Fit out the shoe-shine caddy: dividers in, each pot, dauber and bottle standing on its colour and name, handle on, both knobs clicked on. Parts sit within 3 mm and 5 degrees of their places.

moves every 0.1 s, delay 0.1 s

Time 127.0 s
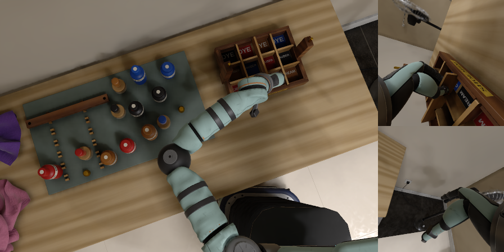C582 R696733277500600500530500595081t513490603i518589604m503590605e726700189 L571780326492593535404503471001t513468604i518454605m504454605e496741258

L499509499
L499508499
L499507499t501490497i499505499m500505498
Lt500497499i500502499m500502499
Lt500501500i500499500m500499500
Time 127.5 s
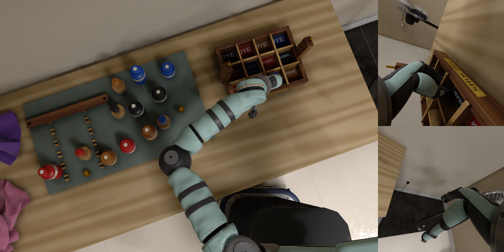C582 R696733277500600500531500595081t513490603i518589604m503590605e726700189 L571785326493593535404503471002t513468604i518454605m504454605e496744257

Lt500501500m500499500
Lt500502500i500498500m500498500
Lt500502500i500498500m500498500
Lt500503500i500497500m500497500
hold
Li500498500m500498500
hold
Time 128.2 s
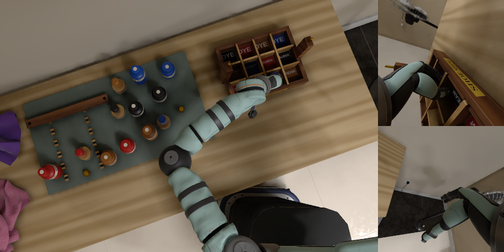C582 R696733277500600500530500595081t513490603i518589604m503590605e726700189 L570785326492593535404503471011t512472604i518449605m504449605e496744257

Lt501501500m499499500
hold
L500499499
Li499499500
hold
L499497499
L499488499
L499477499
L499471499
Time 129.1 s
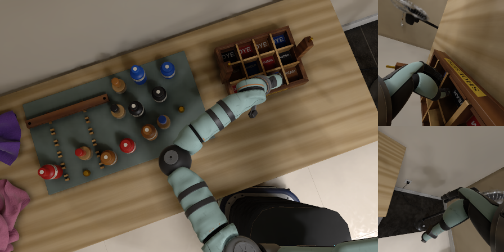C582 R696733277500600500530500595081t513490603i518589604m503590605e726700189 L571782326492593535404503471013t513473604i517448605m503448605e496741258

L499470499
L499474499500499500500
L499477499500498499500
L496471500499495498500
L493462500498491498500t500504500i500497500m500496500
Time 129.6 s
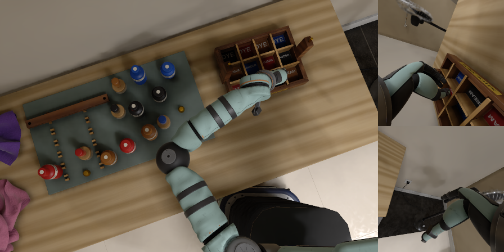C582 R696733277500600500531500595081t513490603i518589604m503590605e726700189 L570768326492593535405504469013t513473604i517448605m503448605e495733259

L485456501497488497500t500509500i500491500m500491500
L477455502497486497500t500514500i500486500m500486500
L473465502498486497500t500514500i500486500m500486500
L472477502498487497500
L476486502498490498500
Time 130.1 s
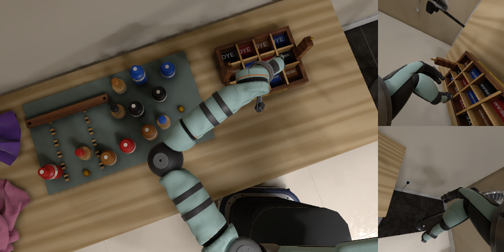C582 R696733277500600500530500595081t513490603i518589604m503590605e726700189 L560748327490595528415507447041t513487604i517433605m503433605e489721256

L480491502498492498500
L475492502498490497500
L467492503498487497500
L461494504497485497500
L459496504497483496500
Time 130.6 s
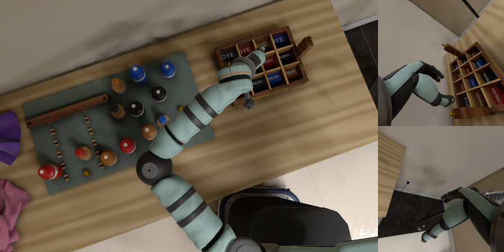C582 R696733277500600500530500595081t513490603i518589604m503590605e726700189 L545743329490597522429508430047t513490604i517431605m503431605e482718251

L459498504497483496500
L459499504497483496500
L459502504496483496500
L459503504496483497500
L458504505497483497500
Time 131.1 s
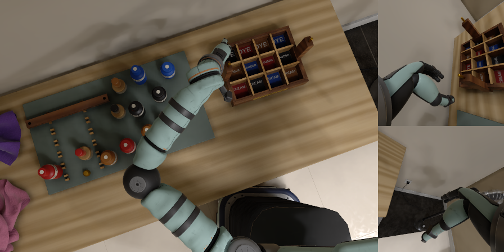C582 R696733277500600500530500595081t513490603i518589604m503590605e726700189 L522744331492599512456507411047t513490604i517431605m503431605e476716244

L457505505497483496500
L455507504497483496500
L454510504497483497500
L457519504497484497500e497503496
L463528504497485497500
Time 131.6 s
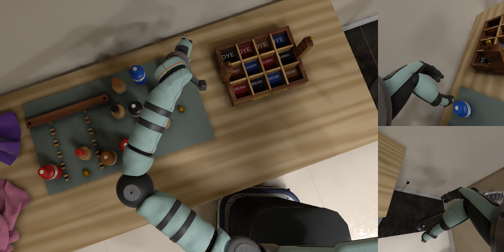C582 R696732277500600500530500595081t513490603i518589604m503590605e726700189 L498749334497600504487503401047t513490604i517431605m503431605e473716239

L475532502498488498500
L488531501499492499500
L496524500500495499500
L499518499
L501517498
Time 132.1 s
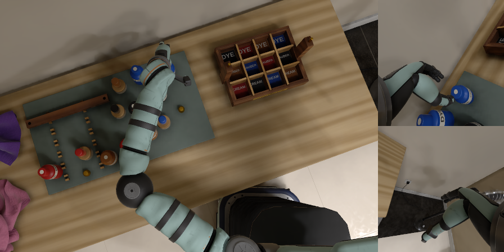C582 R696732277500600500530500595081t513490603i518589604m503590605e726700189 L488766335501600501504501400047t513490604i517431605m503431605e473722239

L501516498
L500510499
hold
hold
hold
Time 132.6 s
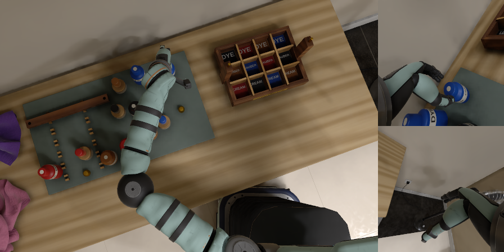C582 R696732277500600500530500595081t513490603i518589604m503590605e726700189 L488772335501600501504501400047t513490604i517431605m503431605e473724239

hold
L501504498499499501500
L501511498t500497500i500503500m500503500
L501513498t500496500i500502500m500501500
L501512499t500492500i500505500m500502500
L500507499t500499500i501500500
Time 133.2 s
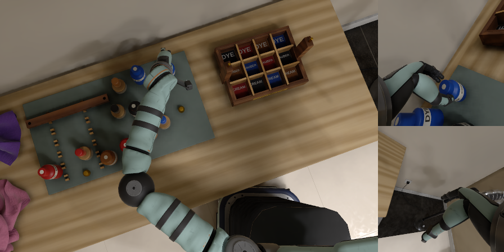C582 R696733277500600500530500595081t513490603i518589604m503590605e726700189 L489777335500600500505500400041t513487604i517433605m503432605e473726240

Lt500496500i500503500m500502500
Lt500502500i501500500
Lt500499500i500503500m500502500
Lt500496500i500505500m500505500
Lt500496500
Lt500496500i500505500m500505500
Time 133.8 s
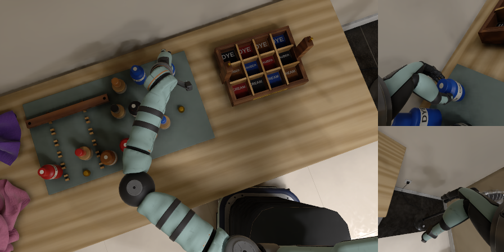C582 R696732277500600500531500595081t513490603i518589604m503590605e726700189 L489778335500600500505500400034t513483604i518438605m503437605e473726240

Lt500496500i500505500m500505500
Lt500501500i500499500m500505500
Li500499500m500502500
Lt500496499i500503499m500500499
Lt500492499i500505499
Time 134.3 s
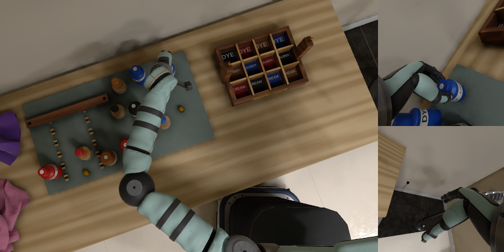C582 R696733277500600500530500595081t513490603i518589604m503590605e726700189 L489778335500600500505500400031t513483604i518440605m503441605e473726240

Lt500494500i500504500
L500496499m500501500
L500487499t500495499m500502500
L500478499t501495499i499504499
L501476499t501493499i499506499m500504500
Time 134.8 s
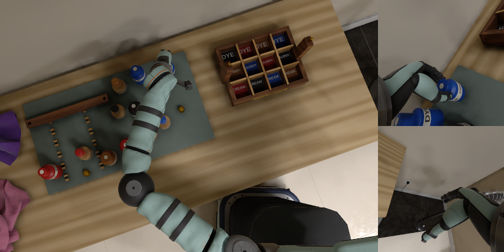C582 R696732277500600500530500595081t513490603i518589604m503590605e726700189 L488773335500600500505500400029t513481605i518441606m503440605e473724240

L501478498t501493499
L500486499t501492498i500507498
L500495499t500490498
hold
L500498499
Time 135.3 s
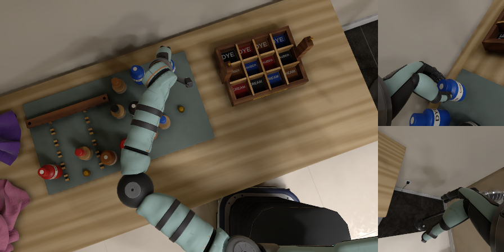C582 R696733277500600500531500595081t513490603i518589604m503590605e726700189 L489768335500600500505500400028t513482605i518442605m503442606e473722240

L500496499
L500490499
L500483498
L501480499
L503480499
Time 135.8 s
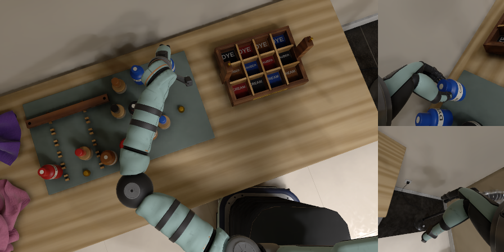C582 R696732277500600500530500595081t513490603i518589604m503590605e726700189 L489762335500600500505500400027t512482605i518442605m503441606e473720240

L508476501
L515472503
L528477507500501501500
L540485510
L547491512500501501500e521497524
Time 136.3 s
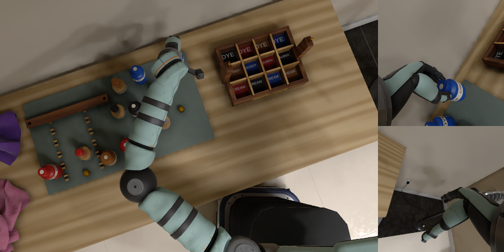C582 R696732277500600500531500595081t513490603i518589604m503590605e726700189 L501752338499600500504500400027t512482605i518442605m503441606e478717246

L549496513501502501500
L550497513
L550497511501502500500
L551497508500502501500
L551497506500502501500
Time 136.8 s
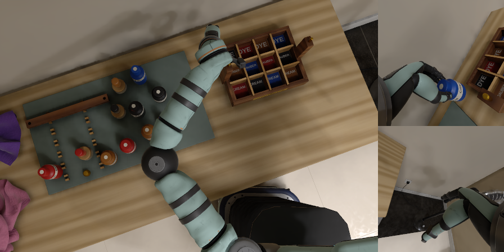C582 R696733277500600500531500595081t513490603i518589604m503590605e726700189 L528751345497600500501500400027t512482605i518442605m503441606e491717259

L550497503t502491498i499506499m500503498
L551498499501501501500
L550497493501502501500
L549497486
L545498478500502500500
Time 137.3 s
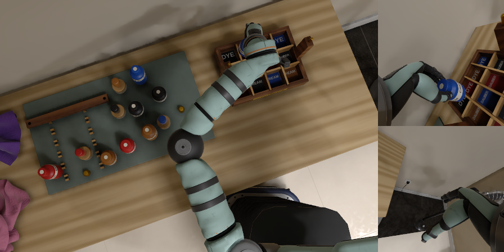C582 R696733277500600500531500595081t513490603i518589604m503590605e726700189 L557750344495600501498501400027t514481604i517441605m503442605e506716267

L542497472e514493505
L538499469500501501500
L534501469500501501500
L525509476500501500500
L516517485t499491499m501503500
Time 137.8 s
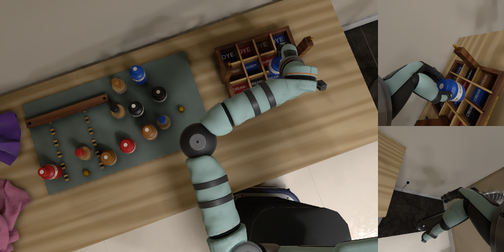C582 R697733277500600500531500595081t513490603i518589604m503590605e726700189 L577752329494600502496501400027t514481604i517441605m503442605e512714269

L508518492
L501516497
L499515498
L499513498500501500500
L499507499
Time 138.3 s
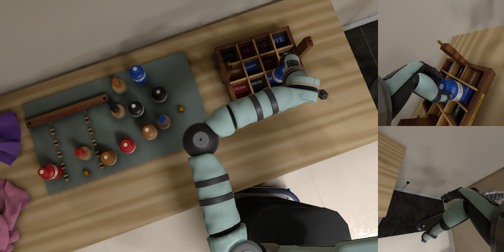C582 R696733277500600500530500595081t513490603i518589604m503590605e726700189 L579762327494600501495501400028t512482605i517442605m504442605e513719269

L499501499
hold
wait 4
L498498499
hold
Lt501490498i500506499
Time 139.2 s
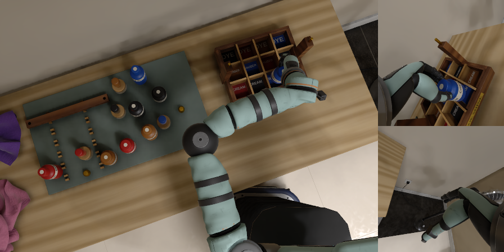C582 R696733277500600500530500595081t513490603i518589604m503590605e726700189 L579763328494600501495501400028t512482605i517442605m504442605e513720269

hold
hold
L499503498
L499508498499500499500
L499513499
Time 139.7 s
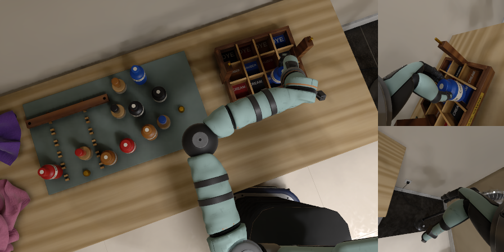C582 R696733277500600500530500595081t513490603i518589604m503590605e726700189 L579764327494600501495501400028t513481605i518442606m504441606e513721269

L499516499
L499519499
L499521499
L499516499
L499510498t501493499i500505499m500502499
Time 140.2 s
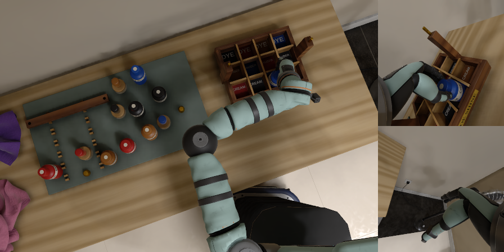C582 R696733277500600500530500595081t513490603i518589604m503590605e726700189 L579775327495600500495500400028t513481605i518442606m504441606e513727269

L500504498t500498500i500502500m500501500
Lt500501500i500499500m500499500
L499499499t500501500i500498500
Lt500502500i500498500m500498500
Lt500502500i500497500m500497500
Lt500505500i500494500m500494500
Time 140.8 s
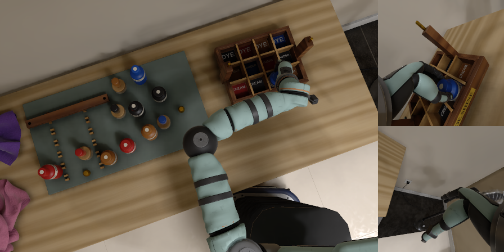C582 R696733277500600500531500595081t513490603i518589604m503590605e726700189 L579777327495600500495500400032t513484605i518439606m503440606e513728269

L499498499t500507500i500492500m500492500
Lt500505500i500494500m500494500
Lt500502499
Li500500499
hold
hold
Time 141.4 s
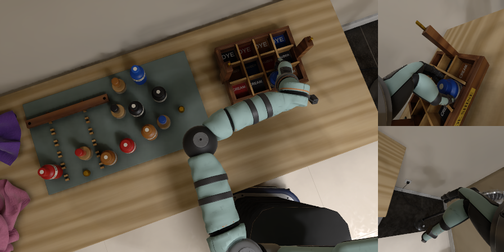C582 R696733277500600500531500595081t513490603i518589604m503590605e726700189 L579777327495600500495500400045t512489604i518432605m503431606e513728269

hold
L499489499
L499480499
L499478499
L498480498t500501500i500499500
L496478496500499500500
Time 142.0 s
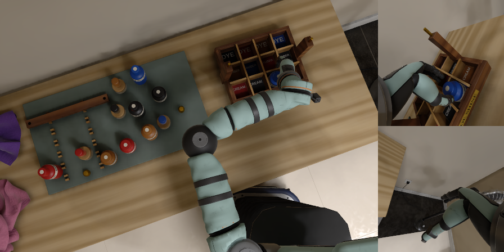C582 R696733277500600500530500595081t513490603i518589604m503590605e726700189 L579770327495600500495500400045t512489604i518432605m503431606e512724269

L492476493
L486480487500499499500
L481487484
L482494485500499500500
L484498487
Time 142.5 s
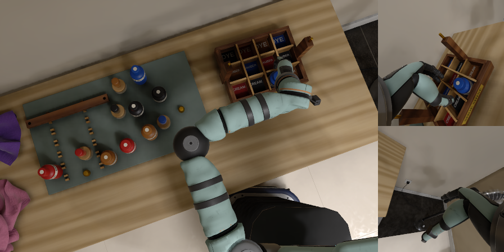C582 R696733277500600500530500595081t513490603i518589604m503590605e726700189 L572761322496600501497501400046t512490604i518432605m503431606e504718266

L479500484499498500500
L470501479499498499500
L461501476500498499500
L455501476500497499500
L451501480499497499500
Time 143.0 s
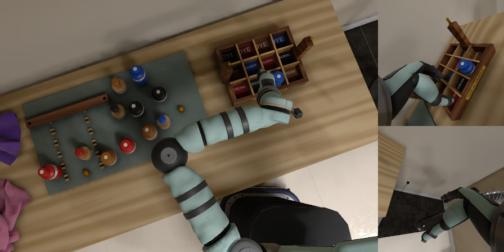C582 R696733277500600500530500595081t513490603i518589604m503590605e726700189 L557762312497600501500501400046t512490604i518432605m503431606e487717255

L449502485499497500500
L448502490500497500500
L447502494500496499500
L447501499499496499500
L448501503500497500500
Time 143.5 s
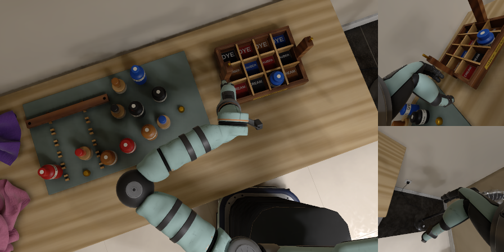C582 R696733277500600500530500595081t513490603i518589604m503590605e726700189 L529763306498600500507500400046t512490604i518432605m503431606e470713235

L449501506500497500500
L449502509500497499500
L448501510500497499500
L449501510500497500500e496494487
L452501509501497500500e498493491
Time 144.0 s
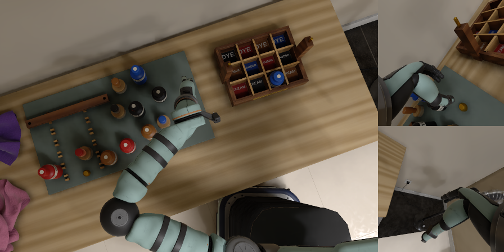C582 R696733277500600500530500595081t513490603i518589604m503590605e726700190 L500765310500600500512500401046t512490604i518432605m503431606e465709223

L456501508e498498494
L467505506500499500500
L479510503500499500500
L490512501
L497510500
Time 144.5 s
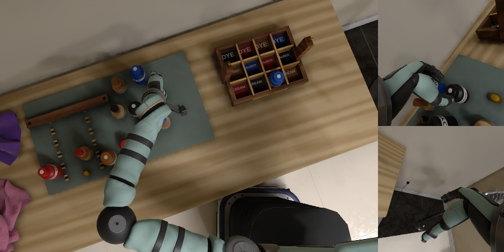C582 R696732277500600500530500595081t513490603i518589604m503590605e726700189 L482769314501600500515500401046t512490604i518432605m503431606e464710221

L500505499
hold
hold
hold
hold
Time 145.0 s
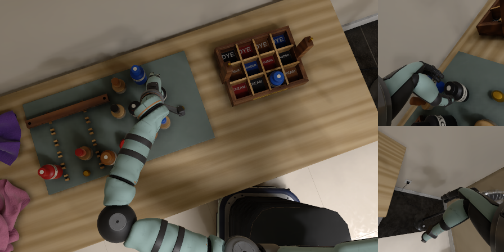C582 R696732277500600500530500595081t513490603i518589604m503590605e726700189 L481771314500600500515500401046t512490604i518432605m503431606e464710221

hold
L501499500
hold
L501498499
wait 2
L500505499
L500512499t500497500i500503500m500503499
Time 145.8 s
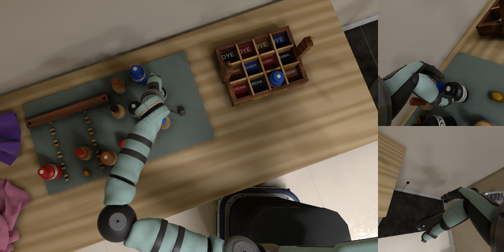C582 R696732277500600500530500595081t513490603i518589604m503590605e726700189 L482771314500600500515500401046t512490604i518432605m503431606e464711221

L500514500t500495500m500502499
L500513500t500497500m500502499
L500507499t500497500m500501500
L500501498t500500501
hold
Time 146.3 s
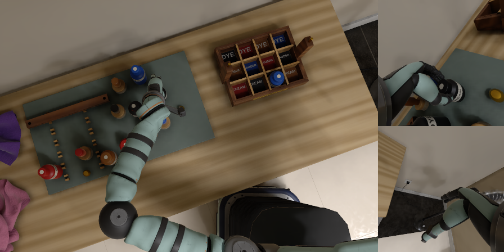C582 R696733277500600500530500595081t513490603i518589604m503590605e726700189 L482778315500600500515500401040t513486604i518434605m503434605e465713222

Lt500498500i500502500m500502500
Lt500495499i500505500m500505500
Lt500494499
Li500504500m500504500
Lt500497500i500504500m500504500
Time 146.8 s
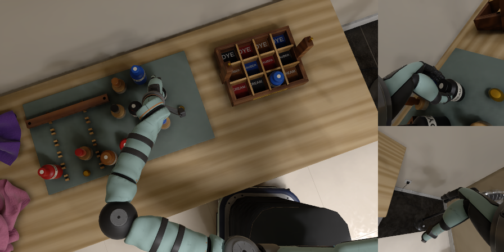C582 R696732277500600500531500595081t513490603i518589604m503590605e726700189 L482778314500600500515500401031t513482604i518439605m503438605e465713222

Lt500502500m500505500
Lt500499500i499500500m500499500
Lt501494499i499501500m500500499
L500497499t501490498i500502499
L500488499t501492499m500502500
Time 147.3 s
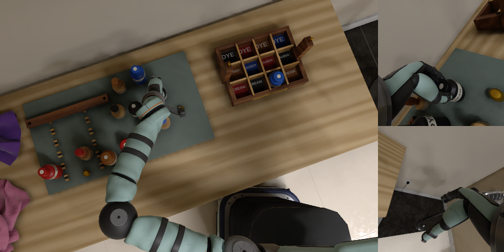C582 R696732277500600500530500595081t513490603i518589604m503590605e726700189 L482778314500600500515500401030t513482604i517440605m503440605e465713222

L500478499t500493499i500505499m500504499
L500475499t500494499
L500477499m500504499
L500486499
hold
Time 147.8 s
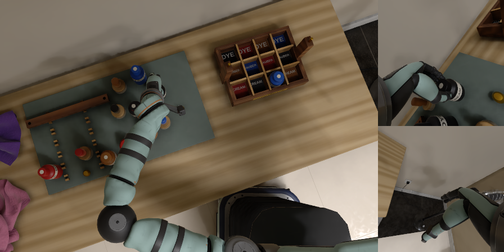C582 R696732277500600500531500595081t513490603i518589604m503590605e726700189 L482768314500600500515500401028t513481604i518440605m503440605e464710221

hold
hold
L510497496
L521495492
L532493489
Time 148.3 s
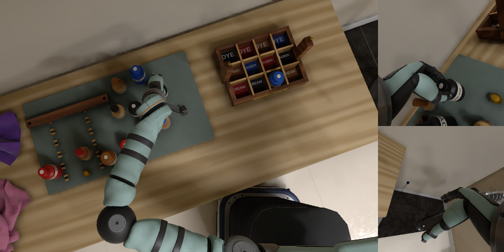C582 R696732277500600500531500595081t513490603i518589604m503590605e726700189 L486767313500600500515500401028t513481604i518440605m503440605e464709221

L540493487500501500500
L546492486
L549492486500502500500
L549492486
L549491488500502500500
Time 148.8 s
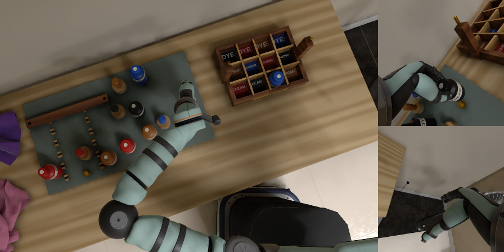C582 R696733277500600500531500595081t513490603i518589604m503590605e726700190 L511764306500600501512501401028t513481604i518440605m503440605e466710225

L549491491500502500500e512505527
L550491494500502500500e516505532
L551491498500502500500e522506537
L550491503500502500500
L547492511500502500500
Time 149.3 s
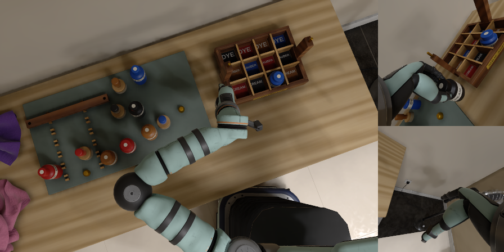C582 R696732277500600500531500595081t513490603i518589604m503590605e726700190 L539760305499600501509501400028t513481604i518440605m503440605e476713243

L544492519500502500500t499493499
L541492526500502500500
L536492530500502500500
L530495528
L523498522
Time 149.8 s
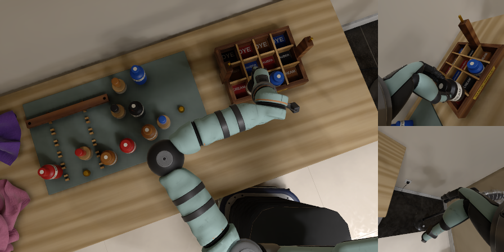C582 R696733277500600500531500595081t513490603i518589604m503590605e726700189 L560757319498600500506500400028t512481604i518441605m503440605e495715261

L513505513501501499500
L505511506
L501513502
L499511500
L499506499
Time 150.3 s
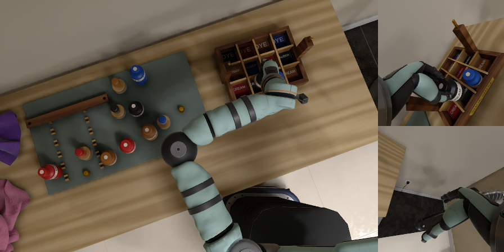C582 R696733277500600500530500595081t513490603i518589604m503590605e726700189 L565763323499600500505500400028t512481604i518441605m503440605e500719264

L499501499
hold
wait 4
L498498499
hold
hold
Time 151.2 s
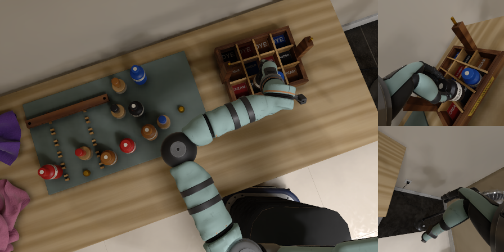C582 R696733277500600500530500595081t513490603i518589604m503590605e726700189 L564763323499600500505501400028t512481604i518441605m503440605e499720264

Lt501492499
hold
L499501498
L499505498
L499510498499500501500
